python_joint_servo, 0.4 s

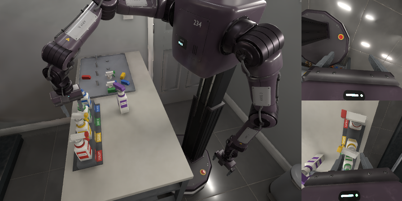R joints 102 9 -128 56 -65 29 -131, 623 -135 1082, 0 -1 -100, 100 1 0, 52. L joints -22 21 -58 34 8 -6 59, -59 281 568, -1 0 -100, 0 100 0, 110. Torso joints 903. Base. Camera 580 470 1625, -36 -63 -69, -86 50 0
right.servo_j([1.774, 0.163, -2.232, 0.976, -1.139, 0.502, -2.294])
right.gripper.move(0.052)
left.servo_j([-0.389, 0.360, -1.006, 0.599, 0.137, -0.098, 1.026])
left.gripper.move(0.110)
torso.move(0.903)
base.move(0.000, 0.000, 0.000)

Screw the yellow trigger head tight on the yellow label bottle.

right.servo_j([1.789, 0.125, -2.369, 0.996, -0.998, 0.580, -2.804])
right.gripper.move(0.012)
left.servo_j([-0.387, 0.357, -1.006, 0.595, 0.136, -0.096, 1.026])
